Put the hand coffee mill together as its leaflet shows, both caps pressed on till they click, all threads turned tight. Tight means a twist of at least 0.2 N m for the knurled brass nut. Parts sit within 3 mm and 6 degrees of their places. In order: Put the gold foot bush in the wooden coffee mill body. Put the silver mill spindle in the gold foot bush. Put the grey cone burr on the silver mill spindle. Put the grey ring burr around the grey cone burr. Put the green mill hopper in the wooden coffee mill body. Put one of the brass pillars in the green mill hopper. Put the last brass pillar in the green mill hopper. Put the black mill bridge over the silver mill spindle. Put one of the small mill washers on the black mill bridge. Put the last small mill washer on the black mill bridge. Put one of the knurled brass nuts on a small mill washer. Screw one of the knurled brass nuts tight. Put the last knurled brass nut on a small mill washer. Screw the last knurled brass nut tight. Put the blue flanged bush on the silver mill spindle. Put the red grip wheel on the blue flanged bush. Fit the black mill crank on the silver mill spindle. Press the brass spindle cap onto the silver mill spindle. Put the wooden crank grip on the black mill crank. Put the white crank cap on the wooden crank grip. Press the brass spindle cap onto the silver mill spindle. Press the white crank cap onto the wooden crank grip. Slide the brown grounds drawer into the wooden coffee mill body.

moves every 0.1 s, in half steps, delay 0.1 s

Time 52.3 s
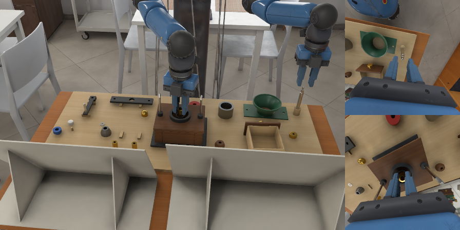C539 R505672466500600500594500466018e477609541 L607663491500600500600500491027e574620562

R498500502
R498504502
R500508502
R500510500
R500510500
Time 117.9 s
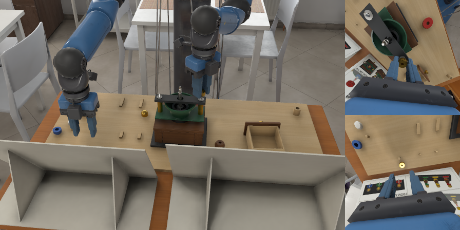C539 R436670437500600500600500491039e449597515 L520655465500600500577500564024e552618535

L500510502
L500512502
L500498500
L498490502
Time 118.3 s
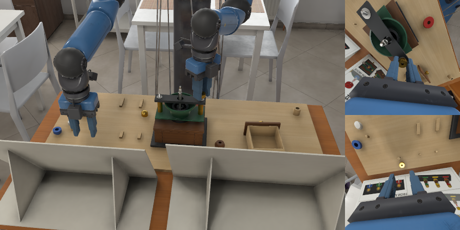C539 R436670437500600500600500491039e449597515 L520657465500600499577500564024e552618536

hold
hold
hold
hold
L498490502
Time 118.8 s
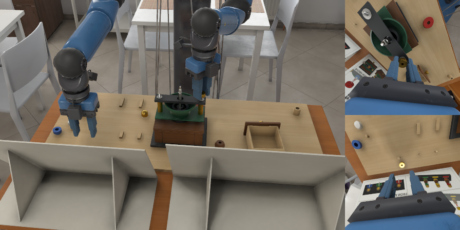C539 R436670437500600500600500491039e449597515 L520656465500600499577500564024e552618535

L498484502
hold
L500496502
hold
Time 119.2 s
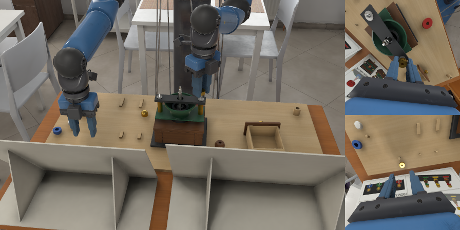C539 R436670437500600500600500491039e449597515 L520654465500600500577500564024e552618535

hold
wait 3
L502500500
hold
hold
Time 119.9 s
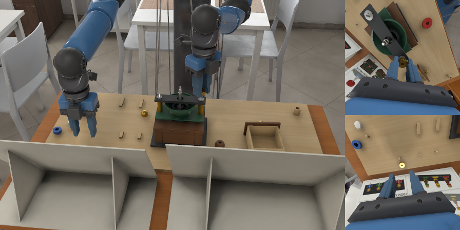C539 R436670437500600500600500491039e449597515 L520654465500600500577500564024e552618535

L500498500
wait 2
L498502500
L498504500500500502500
L500508500
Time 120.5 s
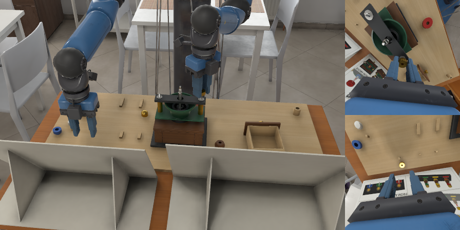C539 R436670437500600500600500491039e449597515 L520654465500600500577500564024e552618535

L502510502
L500510502
L500510500
L498512502
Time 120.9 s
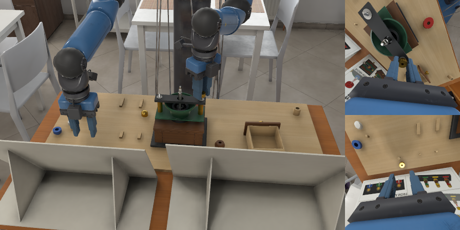C539 R436670437500600500600500491039e449597515 L520656465499600500577501564024e552618535

L498508502
hold
L500498502500500500500
L498498502
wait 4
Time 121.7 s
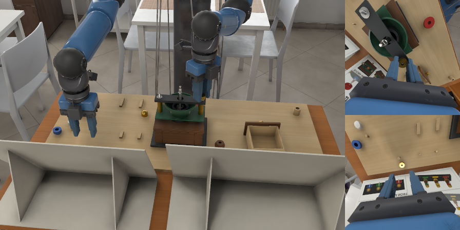C539 R436670437500600500600500491039e449597515 L520658465500600500577501564024e552618536

L498498502500550500500
L498498502500598500500
L498498502500616500500
L498498502500618500500
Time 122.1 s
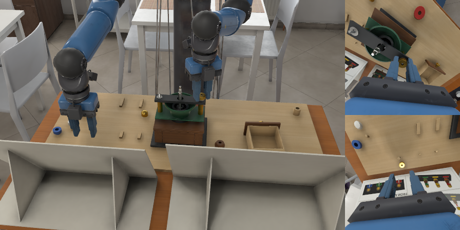C539 R436670437500600500600500491039e449597515 L520658465500600500598500522024e552618536

L498498502500618500500
L498498502500618500500
L498498502500618500500
L498498502500618500500
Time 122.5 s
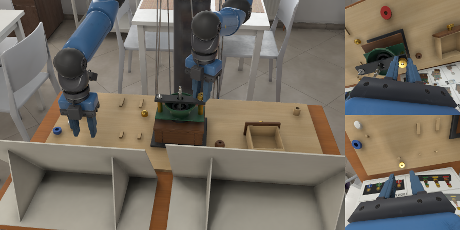C539 R436670437500600500600500491039e449597515 L520658465500600500571500429024e552618535

L498498500500618500500
L498498500500618500500
L498498500498618500500
L498498500498616502500
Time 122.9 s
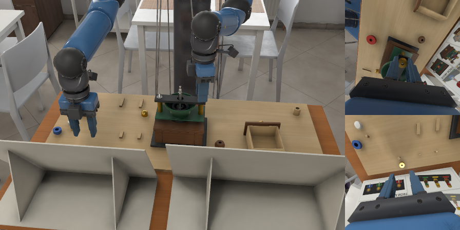C539 R436670437500600500600500491039e449597515 L520658465500600500500500400024e552618535

L498498500500616502500
L498498500500618500500
L498498500498618500500
L498498500498616500500
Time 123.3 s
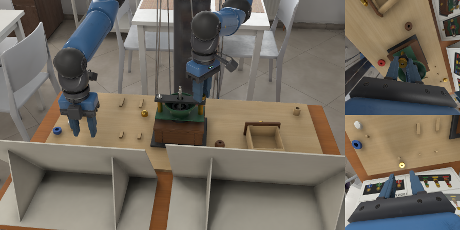C539 R436670437500600500600500491039e449597515 L520658465500600500422500437024e552618535

L498498500500616500500
L498498500500608502510
L498498500500566502500
L498498500500524500500
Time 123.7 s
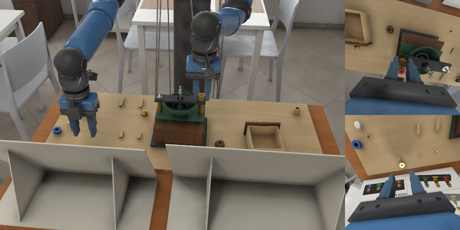C539 R436670437500600500600500491039e449597515 L520658465500600501401500513024e552618535

hold
hold
L500500502
L500500502500490500500
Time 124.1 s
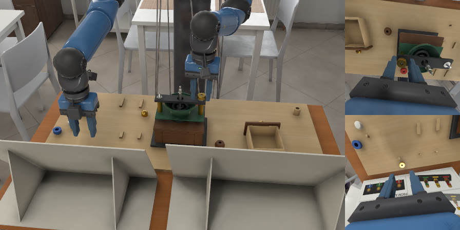C539 R436670437500600500600500491039e449597515 L520658464500600501402500518034e552618535

L500500502500450500500
L500500500500406500500
L500500500500386500500
L500500500500384500500
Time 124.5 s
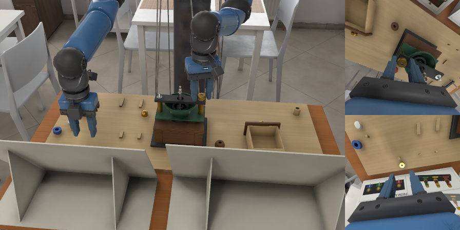C539 R436670437500600500600500491039e449597515 L520658465500600501405500470034e552618535

L500500500500384500500
L500498502500384500500
L500498502500384500500
L500500500502382500500
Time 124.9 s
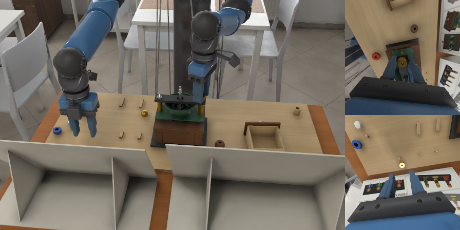C539 R436670437500600500600500491039e449597515 L520658465499600500463500407034e552618535

L500500500502382500500
L500500500500384498500
L500500500500384498500
L500498502500384500500
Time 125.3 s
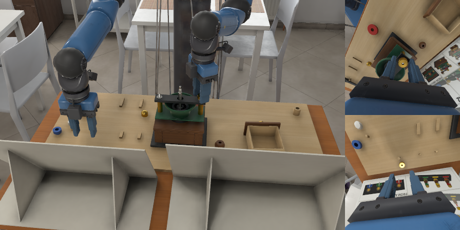C539 R436670437500600500600500491039e449597515 L520658465500600500550500413034e552618535

L502498502500384500500
L502500500502382500500
L500500500500382500500
L500498500500384500500
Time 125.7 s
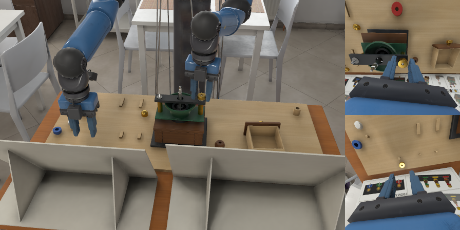C539 R436670437500600500600500491039e449597515 L520658465500600501599500485034e552618535

L500500502500384500500
L500500500500384500500
L500500500500384500500
L500498500500384500500
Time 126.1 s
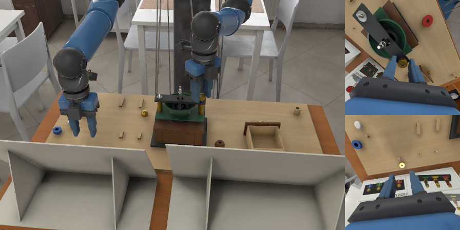C539 R436670437500600500600500491039e449597515 L520658465500600500574500567034e552618535

L500498502500384500500
L500500502500382500500
L500500500502382498500
L500500500502384498500
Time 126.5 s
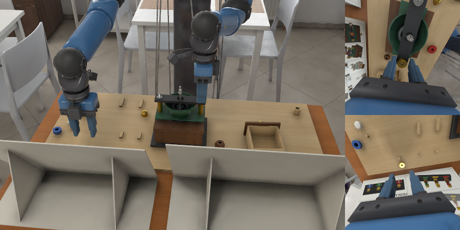C539 R436670437500600500600500491039e449597515 L520658465500600501493499600034e552618536

L498498500500384500500
L500500502498392500466
L500500500500432498500
hold
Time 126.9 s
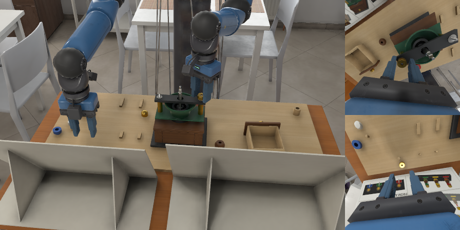C539 R436670437500600500600500491039e449597515 L520658465500600501421500561034e552618535

L500498500500498500500
hold
hold
hold
hold
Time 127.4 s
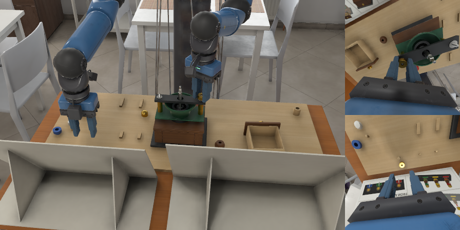C539 R436670437500600500600500491039e449597515 L520658464501600501420500560024e552618535

L498498502500550502500
L498498502500600502500
L498498502500616502500
L498498502500616502500
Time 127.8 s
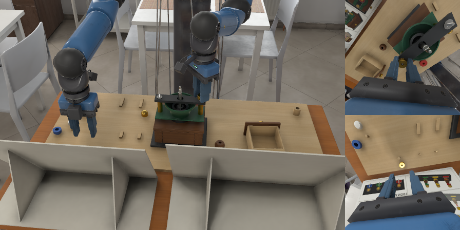C539 R436670437500600500600500491039e449597515 L520658464501600500458500591024e552618535

L498498502500616502500
L500498502502616502500
L500498502502616502500
L500500502502618502500
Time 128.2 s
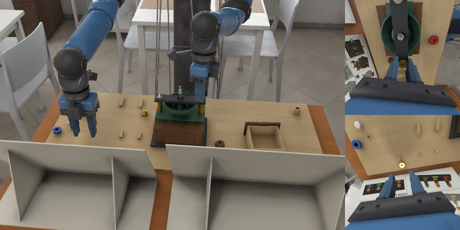C539 R436670437500600500600500491039e449597515 L520658465500600500544500590024e552618535

L498500500500618502500
L498500500500616502500
L498500500500616500500
L498498500500616500500
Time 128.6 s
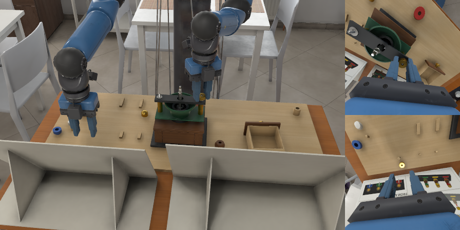C539 R436669437500600500600500491039e449597515 L520658465500600500598500522024e552618535

L498498500500618502500
L498500500500618502500
L498500500500616500500
L498500500500616502500
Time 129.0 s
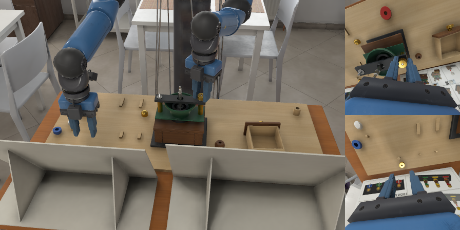C539 R436670437500600500600500491039e449597515 L520658465500600500578500438024e552618535

L498500500502616502500
L496498501500618502500
L496498501500618502500
L496498503500616502500
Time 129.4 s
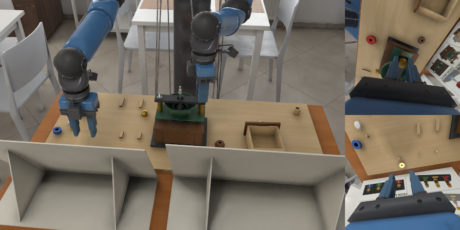C539 R436670437500600500600500491039e449597515 L521658465500600500500500400024e552618535

L496498503500616502500
L496500503502618502500
L496500503502618502500
L496500503500616502500
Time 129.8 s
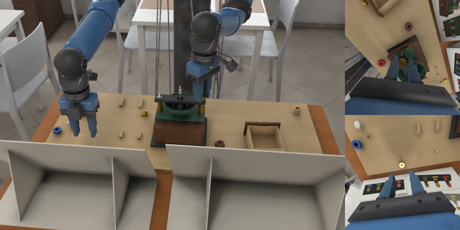C539 R436670437500600500600500491039e449597515 L520658464500600500422500437024e552618535

L498498502500616502500
L498498502500610502510
L498498502500568500500
L498498502500522500500
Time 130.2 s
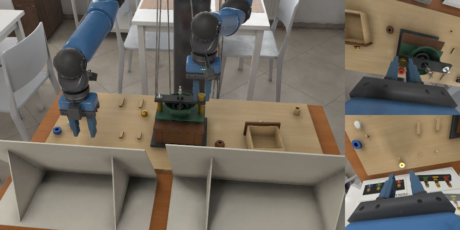C539 R436670437500600500600500491039e449597515 L520658464500600500401500514024e552618535

hold
hold
hold
L500500502500492500500
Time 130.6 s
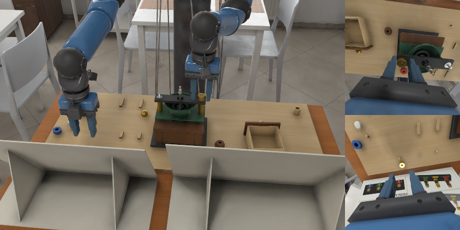C539 R436670437500600500600500491039e449597515 L520658465500600500402500518034e552618535

L500500500500450500500
L500500500500406500500
L500500500500388500500
L500500500500384500500
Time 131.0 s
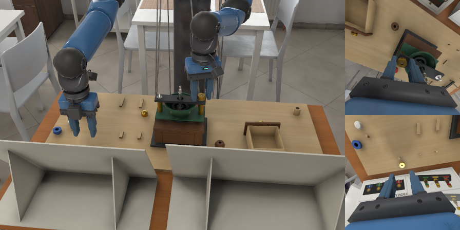C539 R436670437500600500600500491039e449597515 L520658465500600501405500470034e552618535

L500500502500382500500
L500498502500384500500
L500498500500384498500
L500500500502384498500
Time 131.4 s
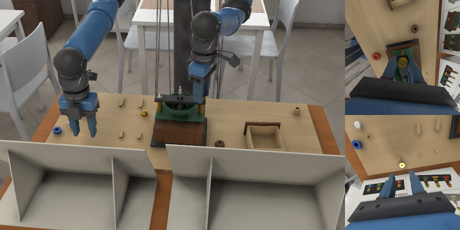C539 R436670437500600500600500491039e449597515 L520658465500600500464500407034e552618536

L500500500500384500500
L500500500500382500500
L500500502500382500500
L500498500500384500500
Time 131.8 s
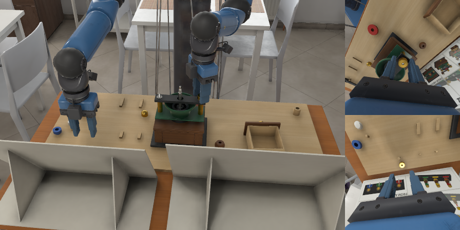C539 R436670437500600500600500491039e449597515 L520658465500600501550501414034e552618535

L500498500500384500500
L500500500500384498500
L500500502500384498500
L500498500500382500500
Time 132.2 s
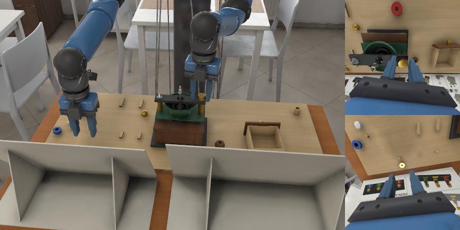C539 R436670437500600500600500491039e449597515 L520658465500600500599500484034e552618535

L500498500500382500500
L500500500500384500500
L500500502500384500500
L502500502500384500500
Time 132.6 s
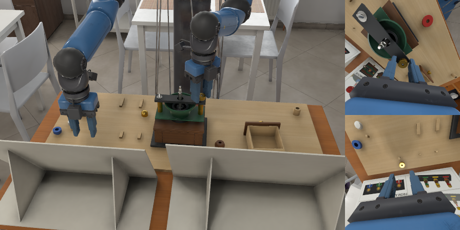C539 R436670437500600500600500491039e449597515 L520658465500600501574500567034e552618535

L500500500500384500500
L500500500500384500500
L500498500500382498500
L500498500500382498500
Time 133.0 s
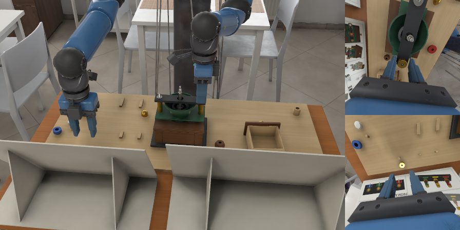C539 R436670437500600500600500491039e449597515 L520658465500600501494499600034e552618535

L500498500500384500500
L500500502500392500466
L500500502500432500500
hold
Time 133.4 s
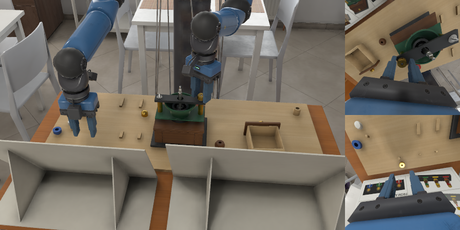C539 R436670437500600500600500491039e449597515 L520658465500600501423499564034e552618535

hold
hold
L498500502500500500500
hold
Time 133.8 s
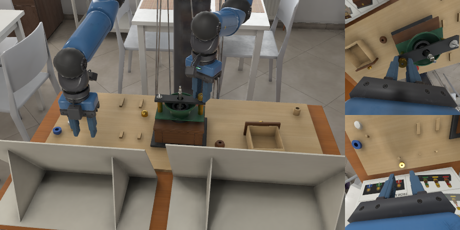C539 R436670437500600500600500491039e449597515 L520658465500600501420500560024e552618535

hold
L498500502500550500500
L498500502500600500500
L498500502500616500500
L498500502500618502500
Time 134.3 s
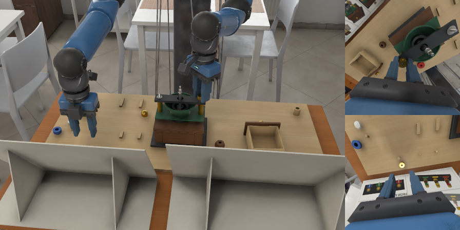C539 R436670437500600500600500491039e449597515 L520658465500600501447500585024e552618535

L498500502500618502500
L498500502500618502500
L498500502500618502500
L498500502500614502500
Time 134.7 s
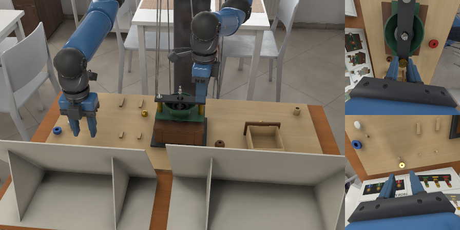C539 R436670437500600500600500491039e449597515 L520658465500600500543500590024e552618535

L498500502500586500500
L498500502500556500500
L498500502502542500500
L498500502502540500500
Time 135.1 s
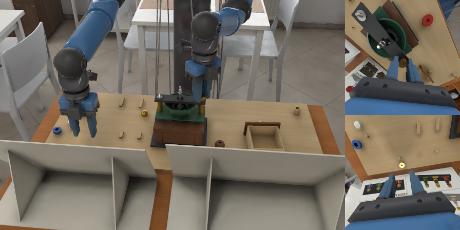C539 R436670437500600500600500491039e449597515 L520658465500600500583500555024e552618535

L498500502500540500500
L498500502500544500500
L498500502502572502500
L498500502502602502500
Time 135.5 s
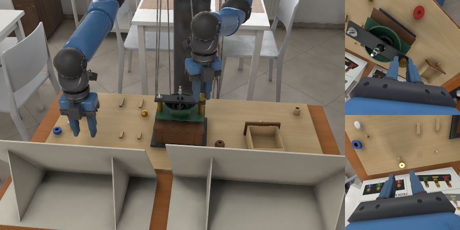C539 R436670437500600500600500491039e449597515 L520658465500600500596500527024e552618535

L498500502500616502500
L498500502500618502500
L498500502500616502500
L498500502500612502500
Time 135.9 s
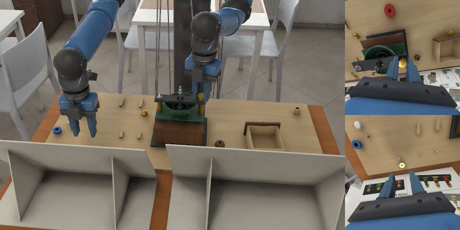C539 R436670437500600500600500491039e449597515 L520658465500600500585500447024e552618535

L498500502500584502500
L498500502500554502500
L498500502502542500500
L498500502502540500500
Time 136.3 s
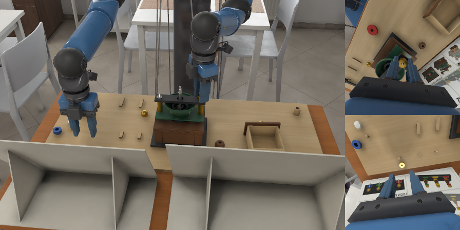C539 R436670437500600500600500491039e449597515 L520658465500600500536500407024e552618535

L498500502500540502500
L498500502500544502500
L498500502502572502500
L498500502502602502500
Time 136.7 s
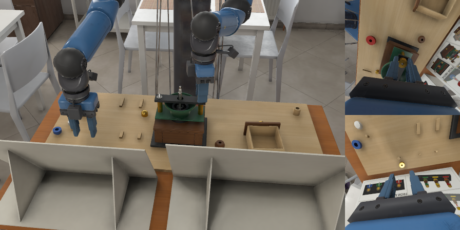C539 R436670437500600500600500491039e449597515 L520658465500600500505500400024e552618535

L498500502500614502500
L498500502500616502500
L498500502500616500500
L498500502500612500500
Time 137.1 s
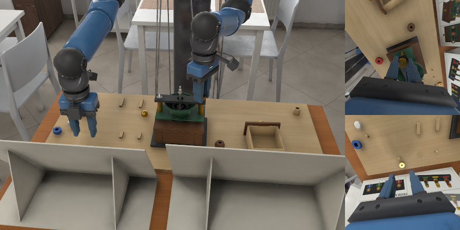C539 R436670437500600500600500491039e449597515 L520658465500600500430500428024e552618535

L498500502502586502500
L498500502502556502500
L498500502500542500500
L498500502500538500500
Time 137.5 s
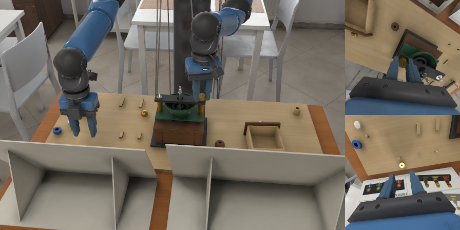C539 R436670437500600500600500491039e449597515 L520658465500600501401500485024e552618535

L498500502500538500500
L498500502500536500510
L498500502500522500500
L498500502500508500500
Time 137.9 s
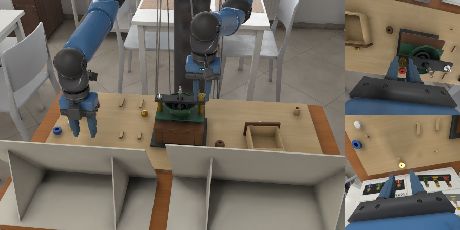C539 R436670437500600500600500491039e449597515 L520658465500600500401500514024e552618535

hold
hold
hold
L500498500500492500500
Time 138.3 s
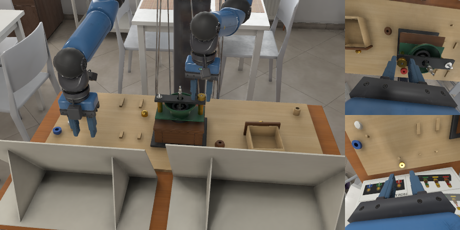C539 R436670437500600500600500491039e449597515 L520658465500600500402500518034e552618536

L500498500500450500500
L502500500500406500500
L502500500500388500500
L500500500500384500500
